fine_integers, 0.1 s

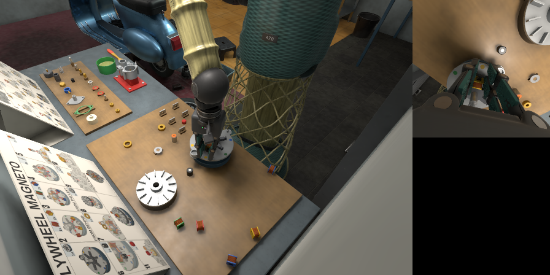R 693 1 87, 1 0 -100, 19 -98 0, 21. Base. Camera 1115 207 655, -60 -30 -74, -48 88 3
69287,58,8686,-31248,-2924,-165,2103,0,0,0

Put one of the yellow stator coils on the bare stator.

69226,112,8665,-31250,-2904,-109,3120,12,0,-1
